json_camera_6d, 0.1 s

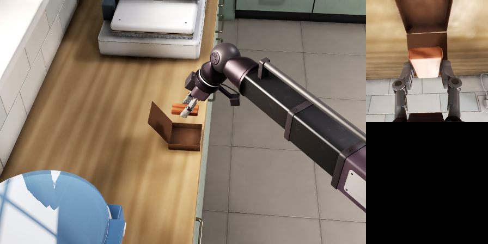R 7 -37 1368, -48 59 65, -11 70 -71, 33. Camera 1057, -2 -71 -70
{"arm": {"position": [0.007, -0.037, 1.368], "rotation": [0.873, 0.406, 0.271, -0.105, 0.698, -0.708], "gripper": 0.033}}

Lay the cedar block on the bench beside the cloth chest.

{"arm": {"position": [0.007, -0.044, 1.361], "rotation": [0.877, 0.401, 0.265, -0.105, 0.698, -0.708], "gripper": 0.025}}
